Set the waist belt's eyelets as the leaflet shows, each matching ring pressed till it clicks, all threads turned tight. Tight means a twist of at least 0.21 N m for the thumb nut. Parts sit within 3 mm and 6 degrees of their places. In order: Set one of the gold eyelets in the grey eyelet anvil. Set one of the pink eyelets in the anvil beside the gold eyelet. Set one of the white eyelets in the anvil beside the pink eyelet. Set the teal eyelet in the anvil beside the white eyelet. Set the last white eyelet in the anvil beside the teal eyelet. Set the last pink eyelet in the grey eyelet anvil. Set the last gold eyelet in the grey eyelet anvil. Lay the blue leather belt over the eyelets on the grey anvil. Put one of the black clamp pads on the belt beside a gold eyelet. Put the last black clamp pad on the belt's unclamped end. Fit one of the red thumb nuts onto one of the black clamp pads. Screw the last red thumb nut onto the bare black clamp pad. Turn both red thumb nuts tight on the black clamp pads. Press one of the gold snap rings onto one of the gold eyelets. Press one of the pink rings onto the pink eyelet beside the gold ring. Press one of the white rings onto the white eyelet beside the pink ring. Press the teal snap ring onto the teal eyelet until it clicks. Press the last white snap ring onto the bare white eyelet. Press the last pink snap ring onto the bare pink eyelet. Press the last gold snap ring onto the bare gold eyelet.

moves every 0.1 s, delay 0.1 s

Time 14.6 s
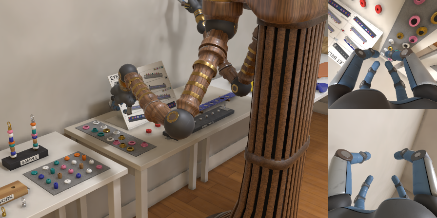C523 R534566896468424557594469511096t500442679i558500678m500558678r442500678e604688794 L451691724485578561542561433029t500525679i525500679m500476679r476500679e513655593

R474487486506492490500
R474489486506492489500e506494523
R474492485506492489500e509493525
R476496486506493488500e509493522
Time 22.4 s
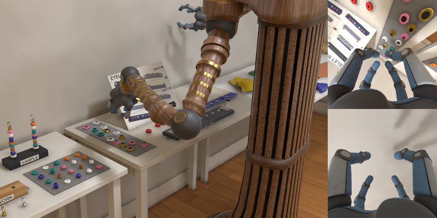C523 R530617897422509562450552430096t500442679i558500678m500558678r442500678e675559863 L448693716478578558540562432029t500525679i525500679m500476679r476500679e518654589

R502544498490499486500e481484504 L494503473497497505500e525508498
R504544497490499485500e487495504 L494502474497497505500e520499493
R505543495490498485500e488496504 L494502474497497506500e518495491
R508543494490498485500e488497504 L494502473497497506500e518495490
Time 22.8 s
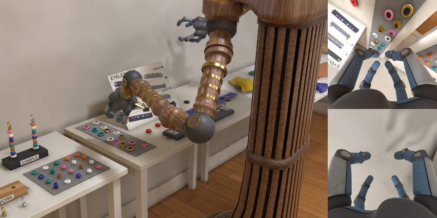C523 R531639896426534557463550422096t500442679i558500678m500558678r442500678e669555865 L445694704468578554538562431029t500525679i525500679m500476679r476500679e530656586

R510541492490499485500e485494504 L494502473497497506500e517495491
R511540491490499486500e484494504 L495501474497497506500e519496492
R513538491491499486500e485495504 L495501473497497506500e524504499
R515537490491498485500e488499504 L495501473497497505500e528511505
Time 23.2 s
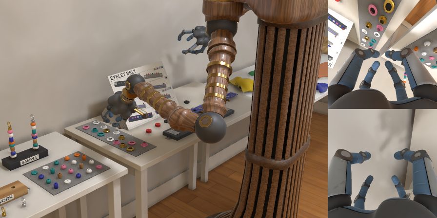C523 R535658893434557549475545414096t500442679i558500678m500558678r442500678e664554866 L441695692459577549535563430029t500525679i525500679m500476679r476500679e539654582

R517536488490498485500e490501504 L494500473497497505500e525507502
R518534488490499486500e485496504 L495499473498497506500e521498497
R519533487490499486500e480492504 L495499472498497506500
R520531485490498485500e479491503 L495499472497497506500
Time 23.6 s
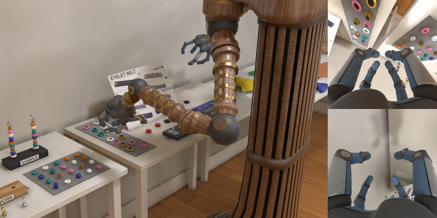C523 R543675887447576538485536408096t500442679i558500678m500558678r442500678e660555868 L438695680450575544533563430029t500525679i525500679m500476679r476500679e551655582

R522528486491498485500e481492503 L495499472497497505500e520501501
R523526485491499485500e481494503 L496498472497497506500e527510510
R525524485490499485500e482495503 L496498472497497506500e525508509
R526523484490499486500e485499503 L496498473497496506500
